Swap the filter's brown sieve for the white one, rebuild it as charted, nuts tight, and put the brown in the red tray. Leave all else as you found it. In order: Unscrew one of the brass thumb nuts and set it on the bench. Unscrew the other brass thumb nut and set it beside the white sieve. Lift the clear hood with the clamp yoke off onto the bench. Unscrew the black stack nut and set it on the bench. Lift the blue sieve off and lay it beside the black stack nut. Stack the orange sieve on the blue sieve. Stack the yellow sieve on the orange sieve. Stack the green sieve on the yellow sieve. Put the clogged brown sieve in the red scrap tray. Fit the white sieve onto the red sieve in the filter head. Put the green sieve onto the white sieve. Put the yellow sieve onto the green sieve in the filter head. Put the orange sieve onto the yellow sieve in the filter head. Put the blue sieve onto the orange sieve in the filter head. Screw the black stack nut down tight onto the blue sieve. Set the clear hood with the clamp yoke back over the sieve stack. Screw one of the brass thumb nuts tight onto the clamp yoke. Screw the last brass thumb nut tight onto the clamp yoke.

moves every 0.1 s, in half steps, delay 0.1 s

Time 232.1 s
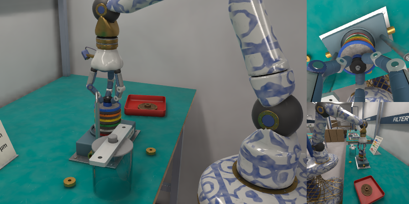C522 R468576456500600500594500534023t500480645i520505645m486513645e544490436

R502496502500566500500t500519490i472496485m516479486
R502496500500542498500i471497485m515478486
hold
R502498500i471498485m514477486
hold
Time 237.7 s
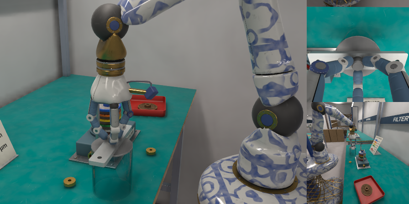C522 R478579403500600500431500428017t500483646i514509645m486508645e550486427

R500488500t500511494i485491491m513492492
R500474500i486491491
R500446500
R500418500t500513494i485490491m515492492
R500398500t500515493i482489489m517490490
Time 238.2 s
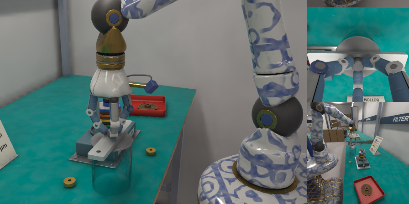C522 R478573403500600500431500428016t500483645i514508645m486508644e552485426

R500390502t500517491i480487487m519489488
R498388508t500518490i479487485m520488486
R495386522
R489388553e491506522
R481392587
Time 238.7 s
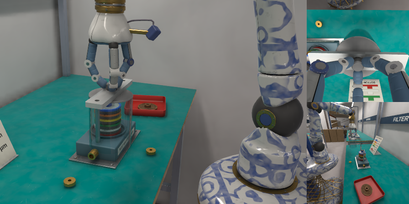C522 R477541406500600500431500427016t500484645i514508645m487508644e557483422

R476406617
R473426631
R473456637
R473482639
R475510623
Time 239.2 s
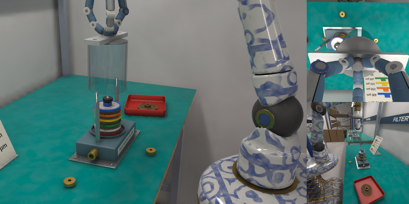C522 R471522438500600499431499428016t500484645i514508645m487508644e546490436

R481532597
R489560561e502510534
R494578530
R499570510
R500548502i480486486
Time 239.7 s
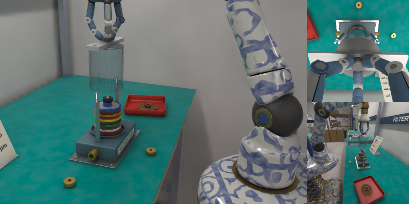C522 R468533456500600500431500428016t500484645i514508645m487508644e545492444

R500522500
hold
hold
hold
R502514500
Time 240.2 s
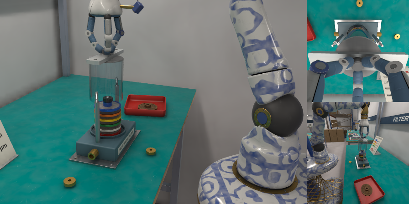C522 R468540456500600500431500428016t500484645i514508645m487508644e547492444

R502532500502500500500
R502550502
R502560500
R502564500
R502560500
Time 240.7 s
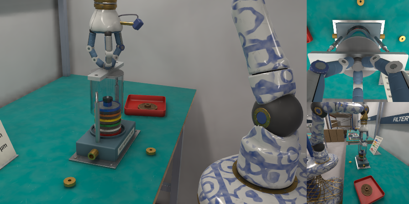C522 R468554456500600501431501428016t500484645i514508645m487508644e548491444

R502546500
R502528500
R500512500
R500502500
hold
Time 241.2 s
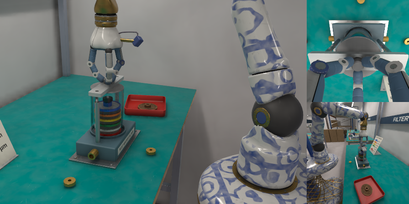C522 R468561456500600501431501428016t500484645i514508645m487508644e548492445

hold
hold
hold
R500506500
R500514500
R500518500
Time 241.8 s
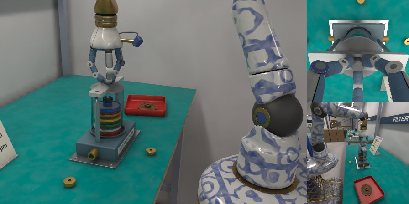C522 R468562456500600501431501428016t500484645i514508645m487508644e548492445

R500516498
R500512498
R500512500t500514493i485490491m515490491
Rt500505498i495496497m505496497
R502500500t500499500i501500500m499500500
